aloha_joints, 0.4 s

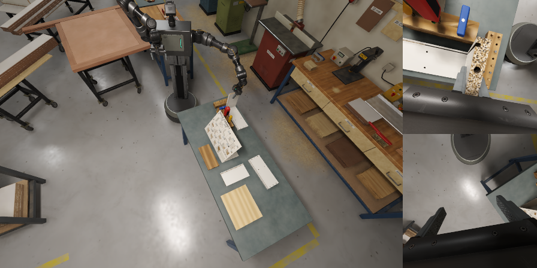R joints 158 11 -128 123 -35 46 -158, 373 -101 541, 0 0 -100, 0 100 0, 110. L joints 92 60 -126 50 -56 39 -158, 516 628 205, 13 -29 -95, -92 -39 0, 16. Torso joints 864. Base. Camera 1715 241 1575, -48 3 -88, 0 100 4
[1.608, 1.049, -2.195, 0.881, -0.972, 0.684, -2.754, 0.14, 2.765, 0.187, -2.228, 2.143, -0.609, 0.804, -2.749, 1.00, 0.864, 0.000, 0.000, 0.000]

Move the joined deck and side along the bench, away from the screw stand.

[1.681, 1.072, -2.205, 0.912, -1.030, 0.692, -2.773, 0.00, 2.768, 0.194, -2.229, 2.152, -0.608, 0.800, -2.748, 1.00, 0.865, 0.000, 0.000, -0.001]
